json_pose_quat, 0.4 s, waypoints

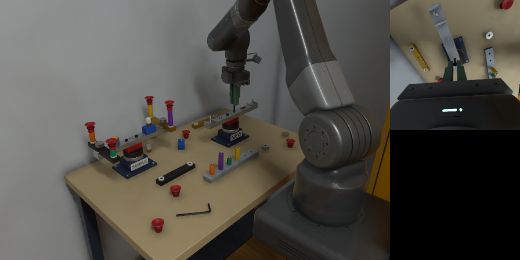R 537 -249 949, 0 0 -100, -96 27 0, 8. Base. Camera -165 622 1380, 65 -62 -44, -70 -72 -2
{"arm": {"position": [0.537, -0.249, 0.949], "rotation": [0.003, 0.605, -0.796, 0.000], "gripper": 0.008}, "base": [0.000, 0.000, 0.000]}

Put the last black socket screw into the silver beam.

{"arm": {"position": [0.537, -0.249, 0.938], "gripper": 0.000}}
